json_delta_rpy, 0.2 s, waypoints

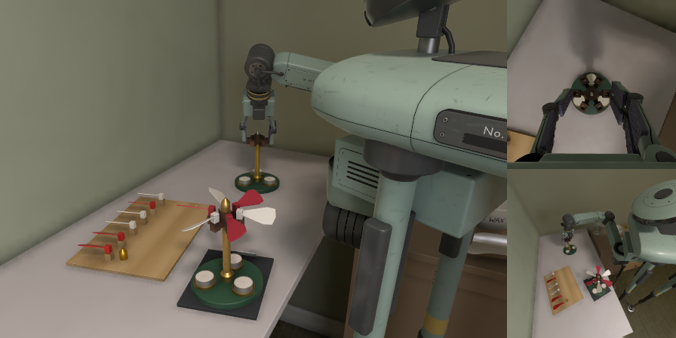R 691 -156 1019, 33 -27 -90, -64 -77 0, 65. Base. Camera -108 551 1362, 70 -60 -39, -65 -76 1

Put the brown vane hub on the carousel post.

{"arm": {"position": {"x": 0.1, "y": 0.0, "z": -0.3}, "rotation": {"roll": 0.0, "pitch": 0.1, "yaw": 0.0}, "grip": 0.63}, "base": {"forward": -0.2, "left": -0.1, "turn_left": 0.0}}
